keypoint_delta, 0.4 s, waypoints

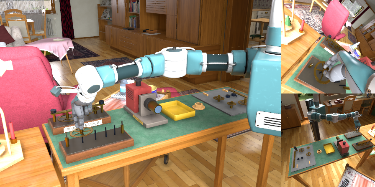R -225 446 914, -1 100 -1, -45 0 89, 3, tips 15 36 124, 24 54 126, 6 55 125, -10 43 56, -22 41 51. Base. Camera 553, 0 34 94, 100 1 0

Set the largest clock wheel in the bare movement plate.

R504501501498501503502501495t500507498i499498499m500496498r500500500l500500501
